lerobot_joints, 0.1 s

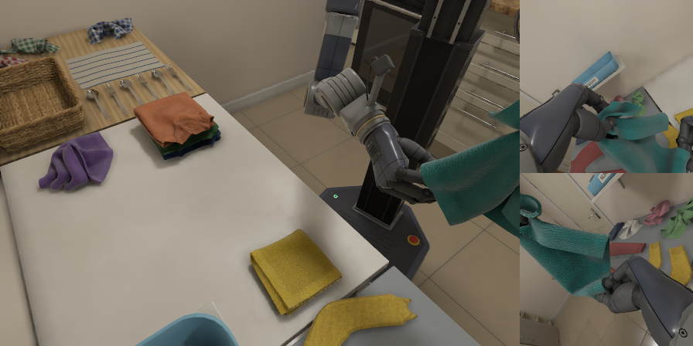R joints -19 29 -14 94 46 -55 56, 456 200 1037, -26 94 -21, 96 24 -13, 0, tips 16 39 125, 22 51 126, 4 46 125, -13 47 121, -28 49 110. L joints 58 86 -37 105 71 -90 22, 507 259 1219, 35 -8 -93, -91 20 -35, 1, tips 21 -42 123, 23 -59 127, 8 -56 127, -13 -48 122, -27 -50 109. Torso joints 559. Base. Camera 905 205 1415, -53 -46 -71, -65 76 0
{"right_j1.pos": -19.2, "right_j2.pos": 28.6, "right_j3.pos": -14.2, "right_j4.pos": 94.3, "right_j5.pos": 46.1, "right_j6.pos": -54.9, "right_j7.pos": 55.7, "right_grip.pos": 0, "right_thumb_x.pos": 16.4, "right_thumb_y.pos": 38.7, "right_thumb_z.pos": 124.7, "right_index_x.pos": 21.7, "right_index_y.pos": 50.6, "right_index_z.pos": 125.8, "right_middle_x.pos": 4.3, "right_middle_y.pos": 45.7, "right_middle_z.pos": 124.9, "right_ring_x.pos": -12.9, "right_ring_y.pos": 47.2, "right_ring_z.pos": 121.1, "right_little_x.pos": -28.0, "right_little_y.pos": 49.2, "right_little_z.pos": 109.6, "left_j1.pos": 58.1, "left_j2.pos": 85.6, "left_j3.pos": -37.4, "left_j4.pos": 104.9, "left_j5.pos": 70.6, "left_j6.pos": -90.2, "left_j7.pos": 22.3, "left_grip.pos": 1, "left_thumb_x.pos": 20.6, "left_thumb_y.pos": -42.0, "left_thumb_z.pos": 122.6, "left_index_x.pos": 22.9, "left_index_y.pos": -58.8, "left_index_z.pos": 126.9, "left_middle_x.pos": 8.4, "left_middle_y.pos": -56.4, "left_middle_z.pos": 126.6, "left_ring_x.pos": -12.9, "left_ring_y.pos": -48.4, "left_ring_z.pos": 121.9, "left_little_x.pos": -27.1, "left_little_y.pos": -50.0, "left_little_z.pos": 109.0, "t1.pos": 559.2, "forward.pos": 0.0, "left.pos": 0.0, "turn_left.pos": 0.0}

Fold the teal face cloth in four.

{"right_j1.pos": -16.4, "right_j2.pos": 32.5, "right_j3.pos": -14.4, "right_j4.pos": 98.7, "right_j5.pos": 38.3, "right_j6.pos": -65.0, "right_j7.pos": 60.0, "right_grip.pos": 0, "right_thumb_x.pos": 21.5, "right_thumb_y.pos": 83.5, "right_thumb_z.pos": 96.6, "right_index_x.pos": 18.0, "right_index_y.pos": 22.4, "right_index_z.pos": 110.7, "right_middle_x.pos": 5.4, "right_middle_y.pos": 33.6, "right_middle_z.pos": 117.1, "right_ring_x.pos": -12.9, "right_ring_y.pos": 47.1, "right_ring_z.pos": 121.1, "right_little_x.pos": -27.5, "right_little_y.pos": 49.9, "right_little_z.pos": 109.5, "left_j1.pos": 56.0, "left_j2.pos": 84.8, "left_j3.pos": -39.3, "left_j4.pos": 103.6, "left_j5.pos": 70.5, "left_j6.pos": -87.5, "left_j7.pos": 20.3, "left_grip.pos": 0, "left_thumb_x.pos": 21.3, "left_thumb_y.pos": -78.9, "left_thumb_z.pos": 99.3, "left_index_x.pos": 19.0, "left_index_y.pos": -29.6, "left_index_z.pos": 112.4, "left_middle_x.pos": 5.2, "left_middle_y.pos": -40.2, "left_middle_z.pos": 118.2, "left_ring_x.pos": -12.6, "left_ring_y.pos": -47.3, "left_ring_z.pos": 121.3, "left_little_x.pos": -27.1, "left_little_y.pos": -50.0, "left_little_z.pos": 109.0, "t1.pos": 559.7, "forward.pos": 0.0, "left.pos": 0.0, "turn_left.pos": 0.0}
